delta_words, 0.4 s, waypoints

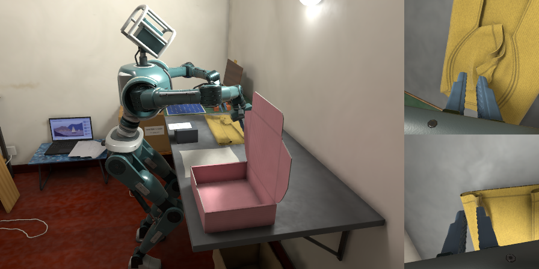R 223 592 1424, 32 95 6, -93 32 -19, 15. L 127 587 1723, 32 94 6, -93 33 -19, 15. Base. Camera 666, 0 40 92, 100 0 0

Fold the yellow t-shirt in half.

R right 14 up 4 away 2 tipnear 2 tipleft 9 L right 20 up 1 away 5 tipnear 2 tipleft 9 B500500500
